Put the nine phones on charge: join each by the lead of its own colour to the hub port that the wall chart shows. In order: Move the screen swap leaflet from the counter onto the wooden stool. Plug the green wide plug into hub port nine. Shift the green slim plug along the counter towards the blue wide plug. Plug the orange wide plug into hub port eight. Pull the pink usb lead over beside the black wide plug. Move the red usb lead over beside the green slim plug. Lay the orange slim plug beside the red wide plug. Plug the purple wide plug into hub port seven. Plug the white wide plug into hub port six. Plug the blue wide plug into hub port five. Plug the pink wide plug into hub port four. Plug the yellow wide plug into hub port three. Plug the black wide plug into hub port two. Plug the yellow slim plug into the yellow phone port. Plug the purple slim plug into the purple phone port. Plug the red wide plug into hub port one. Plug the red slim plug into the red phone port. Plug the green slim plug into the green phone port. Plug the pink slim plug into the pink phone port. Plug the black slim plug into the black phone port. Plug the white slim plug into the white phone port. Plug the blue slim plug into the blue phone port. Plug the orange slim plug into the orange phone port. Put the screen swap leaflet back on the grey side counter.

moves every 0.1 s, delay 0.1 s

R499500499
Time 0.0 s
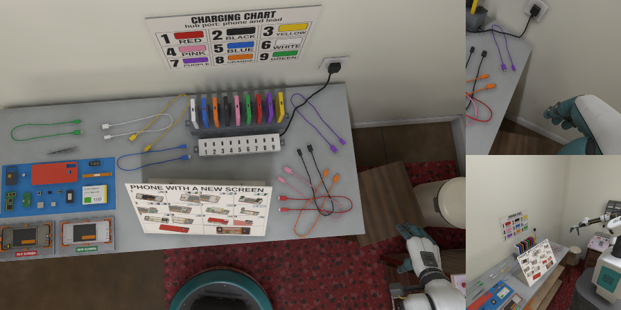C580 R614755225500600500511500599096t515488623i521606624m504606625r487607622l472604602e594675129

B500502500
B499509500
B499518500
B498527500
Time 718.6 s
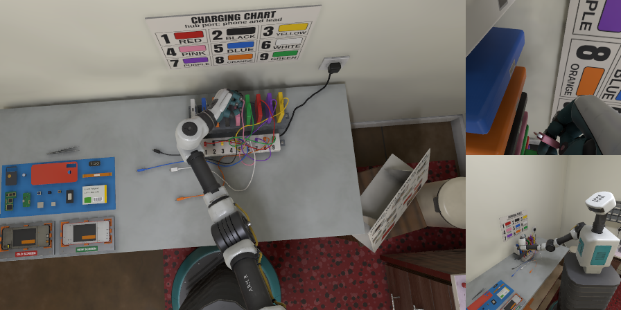C580 R508771337585552507504480598000t512545603i520545606m507546561r490543555l478542550e497746237

R497492492
R497493492t508509496i502492493r500500501
Rt508511495i502491492
Rt508512493i503489490
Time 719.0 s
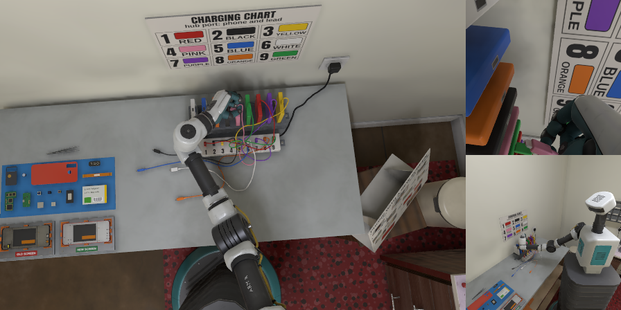C580 R507767334585552507504480598000t512545604i520546606m507546562r490543556l478542551e498749235

Rt508514492i503487489
Rt509516490i504485487
Rt509518488i504484486
Rt510518487i504485485
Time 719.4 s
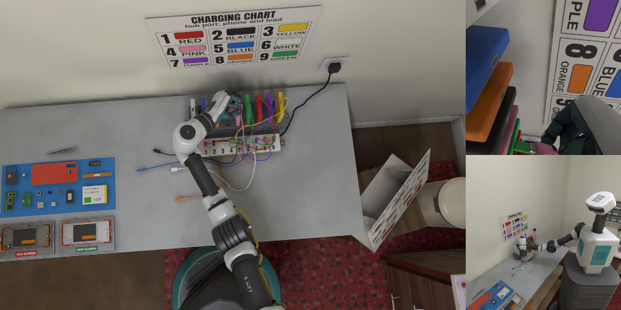C580 R507767334585552507504480598000t512547603i520544605m507546562r490543556l478542551e498749235

Ri504485486
Rt509516489i503487488
hold
hold
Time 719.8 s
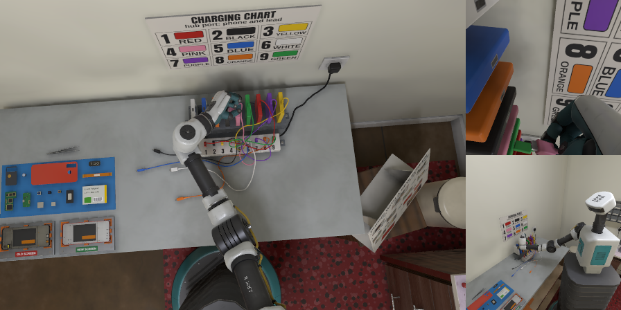C580 R507767334585552507504480598000t512549602i521542603m507546562r490543556l478542551e498749235

hold
hold
hold
hold
hold
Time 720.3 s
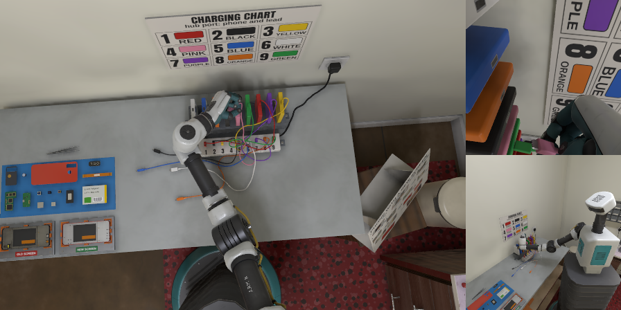C580 R507767334585552507504480598000t512549602i521541603m507546562r490543556l478542551e498749235

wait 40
R497499489499499501500
R494498479
R491497474498499502500
R491496473498499502500
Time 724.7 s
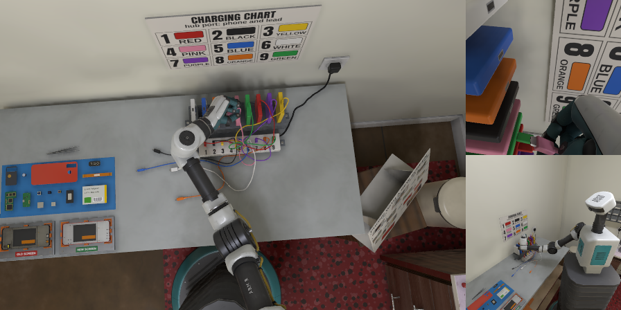C580 R505767329584553507503481598000t512549602i521541603m507546562r490543556l478542551e499752232

R491497472498499502500
R490499471498499502500
R489501470497498503500
R487505468495497504500
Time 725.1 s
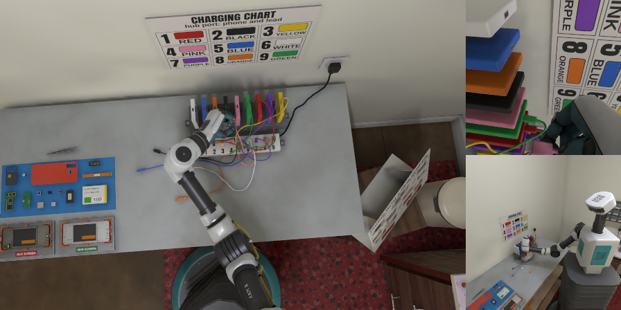C580 R501766317582557507502485599000t512549602i521541603m507546562r490543556l478542551e499758224

R486507468495497505500
R485508468494497505500
R484511471493496507500
R483514474491494509500
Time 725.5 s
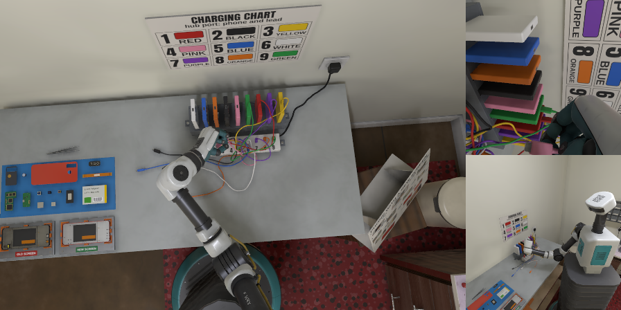C580 R494769304577563507498492600000t512549602i521541603m507546562r490543556l478542551e497763214

R482518478489493511500
R481522480487492512500
R481523481487491513500
R481523482487491513500
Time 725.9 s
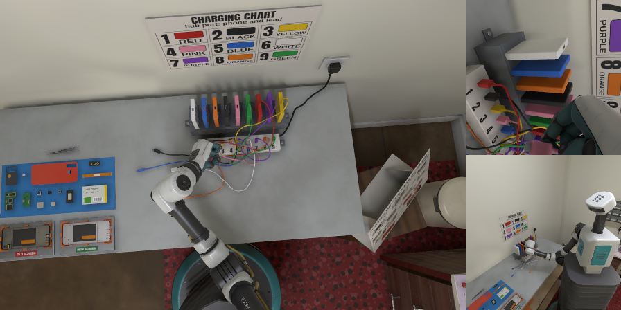C580 R486777295565576503487507599000t512549602i521541603m507546562r490543556l478542551e496766207

R481523482487492513500
R481523483488492513500
R483524484489493512500
R484524486490493510500
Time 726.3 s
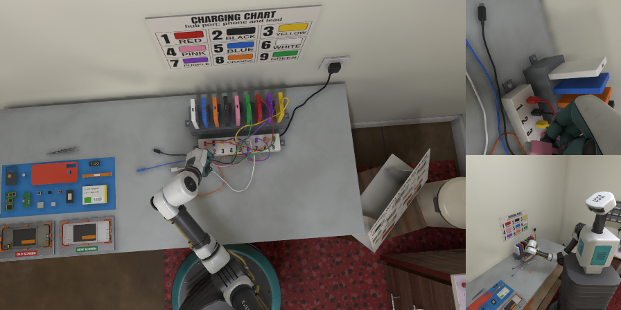C580 R478788288550587496472521594000t512550602i521541603m507546562r490543556l478542551e496768204

R485524489491494509500
R485525490492495509500
R486526490492495508500
R486525491493495507500
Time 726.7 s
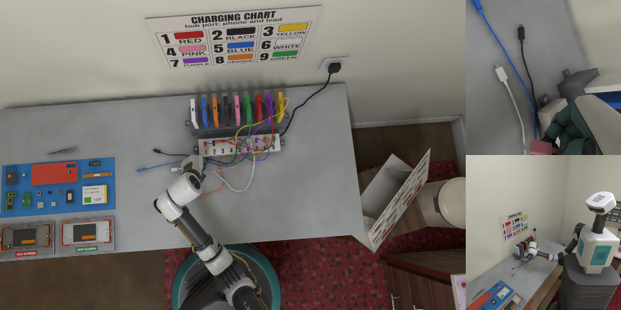C580 R471798283539591488461528588000t512550602i521541603m507546562r490543556l478542551e498769202

R489520493495496506500
R493517495497498504500
R496514497
R497514498
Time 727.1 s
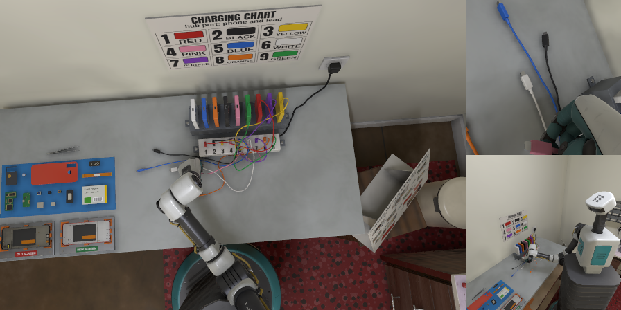C580 R467806281533593483455531584000t512550602i521541603m507546562r490543556l478542551e500769201

R497513498
R497512498
hold
R499503499
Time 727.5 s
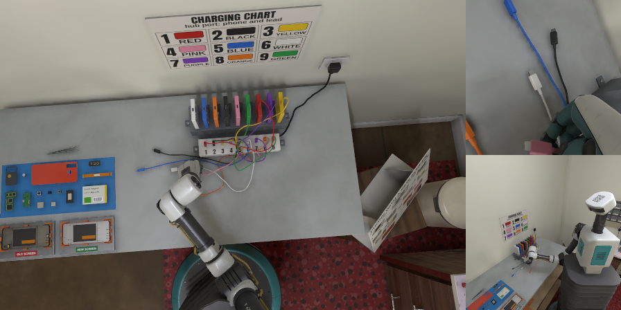C580 R466811280533593483455531584000t512550602i521541603m507546562r490543556l478542551e499770200

hold
hold
hold
hold
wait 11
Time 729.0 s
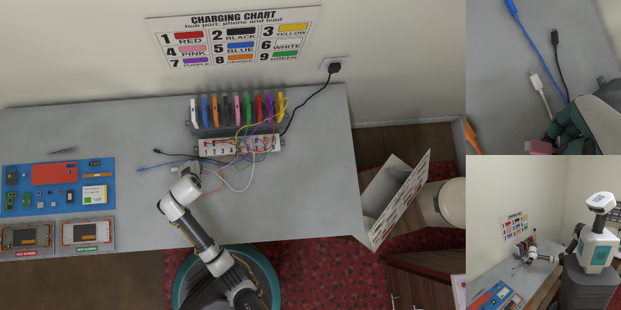C580 R466811280533593483455531584000t512550602i521541603m507546562r490543556l478542551e499770200

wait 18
R499502499501502505500
R499504499503504511500t509513491i503490491
R501506499504506517500t508511493i502492493
R501507499505507521500t508510494i502493494
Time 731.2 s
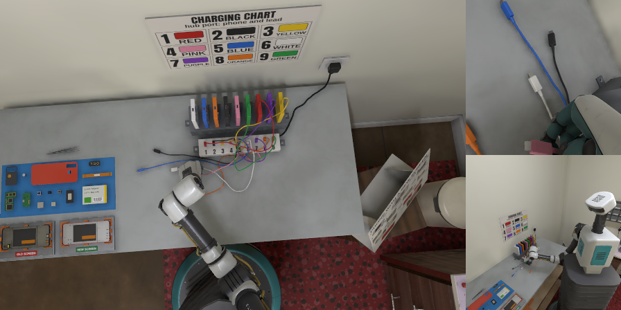C580 R465812280525596484455526585000t512549602i521541603m507546562r490543556l478542551e502771199

R501507498505507520500t508509495i502493495
R500506498504506517500t508508496i502494495
R499506499502504511500
R499507499501502505500t508508496
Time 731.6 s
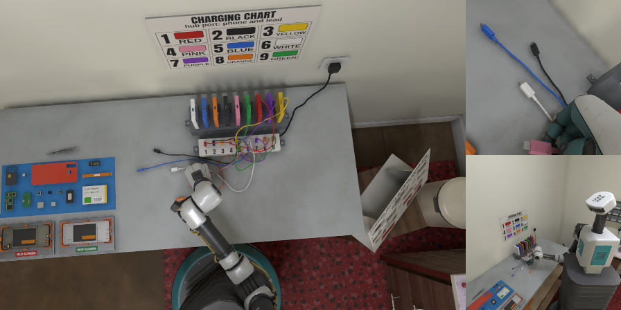C580 R465815280497599490459508591000t511549603i521542604m507546562r490543556l478542551e515774193

R500509499
R500509499i501495495
R500506499t506502498i500501498m500499503r500499502l500499501
Rt504491502i498513502m500499504r500499503l501498505
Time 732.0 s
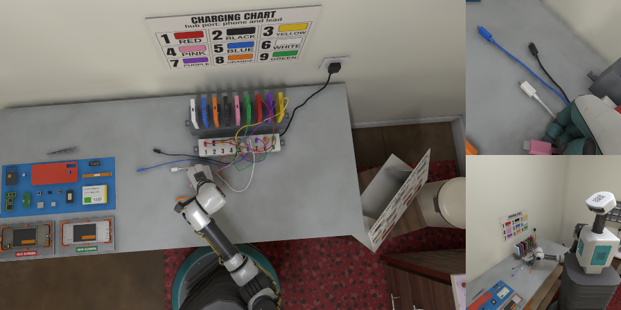C580 R465818280492599491460505592000t511549603i521542604m507546562r490543556l478542551e517774192

Rt503482505i497520504m500497509r500498508l501497506
Rt502481504i497520504m499498509r500498507l501498506
Rt507480505m499500509l500499504
Rt505492501m499501504r500499503
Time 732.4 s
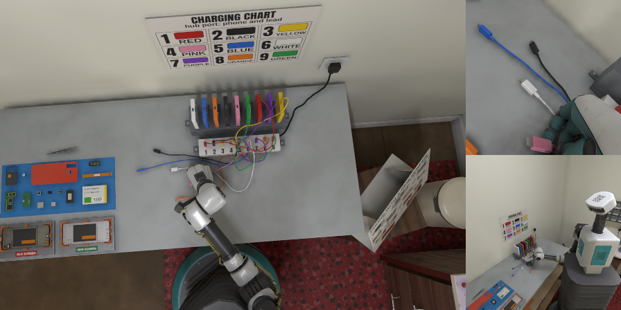C580 R465818280493599491460505592001t513535606i518560607m507543571r490541563l479539557e517774192

Rt503499500m500501501l500500502
Rl500500501
hold
hold
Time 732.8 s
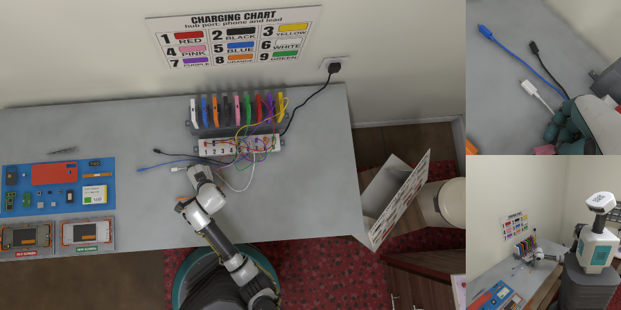C580 R465818280493599491460505592011t517528607i518565608m506544574r490540566l479539560e517774192

hold
hold
hold
R499501500
hold
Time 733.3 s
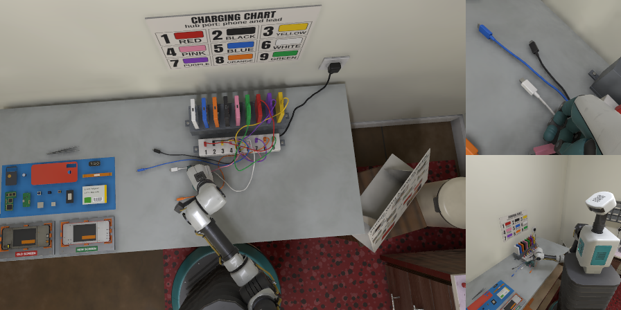C580 R465818280493599491460505592011t517529607i518565608m506544574r490540566l478539560e517774192

hold
hold
R499495499
R499490499500499500500
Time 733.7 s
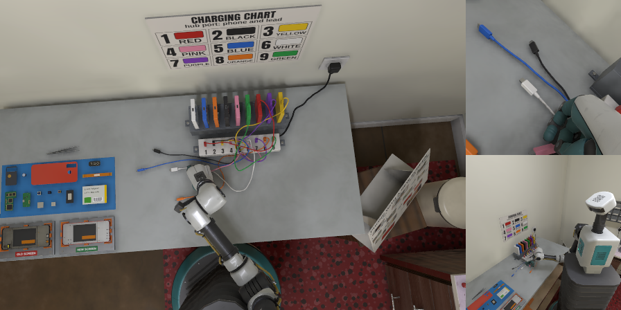C580 R465818280493599491460505592011t517529607i518565608m506544574r490540566l478539560e516774192

R500490501499496502500
R502492502498491505500
R503493504496484509500
R504493505495478512500
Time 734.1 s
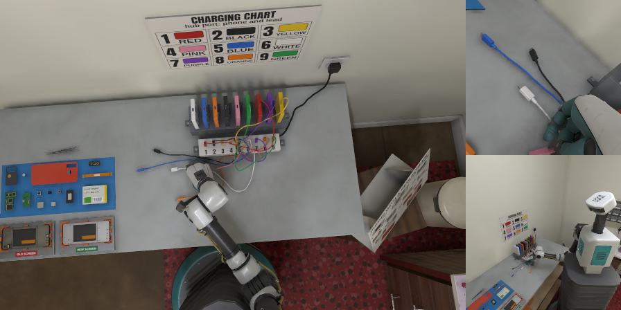C580 R465814280489599488451505587011t517529607i518565608m506544574r490540566l478539560e523773197

R504492507495475513500
R504492506495476513500
R503493505496481511500
R502495503497487507500
